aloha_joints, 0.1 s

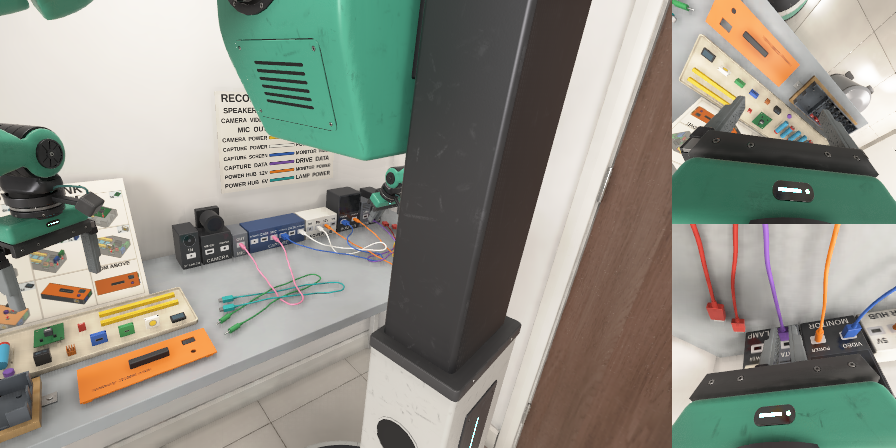R joints -7 42 -1 75 45 -41 -1, 494 -607 50, 49 -8 -87, 16 99 0, 15. L joints 18 68 -52 125 53 -78 77, 368 341 212, 0 0 -100, -41 91 0, 110. Torso joints 841. Base. Camera -291 397 548, 64 -66 -39, -70 -71 5
[0.323, 1.191, -0.915, 2.185, 0.933, -1.359, 1.336, 1.00, -0.130, 0.740, -0.021, 1.313, 0.793, -0.716, -0.017, 0.13, 0.841, 0.000, 0.000, 0.000]

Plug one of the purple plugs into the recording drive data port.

[0.323, 1.191, -0.915, 2.184, 0.934, -1.360, 1.335, 1.00, -0.118, 0.740, -0.024, 1.305, 0.794, -0.721, -0.019, 0.00, 0.841, 0.000, 0.000, 0.000]
